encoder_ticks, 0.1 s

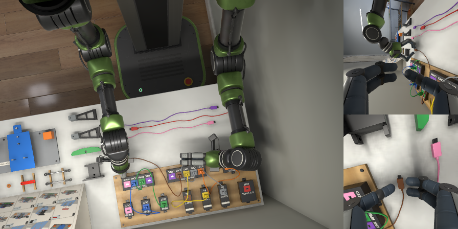R joints -4 -5 111 -9 -67 -167, 496 -206 12, 0 0 -100, -99 14 0, 19, tips 0 -19 129, 12 17 130, -12 17 130. L joints -3 16 94 37 -108 -86, 525 3 156, -16 -95 -26, 9 25 -97, 13, tips 0 16 129, 12 -15 130, -12 -14 130. Torso joints 635. Base. Camera 461 -22 1401, -7 2 -100, 18 98 0
2001,1992,3306,1950,1291,148,19,0,-19,129,12,17,130,-12,17,130,2018,2225,3112,2470,825,1066,13,0,16,129,12,-15,130,-12,-14,130,635,0,0,2048

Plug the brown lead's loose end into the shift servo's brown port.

2001,1989,3282,1948,1319,153,21,0,-19,129,12,19,130,-12,18,131,2018,2224,3113,2470,825,1066,14,0,16,130,12,-15,130,-12,-15,131,635,0,0,2048
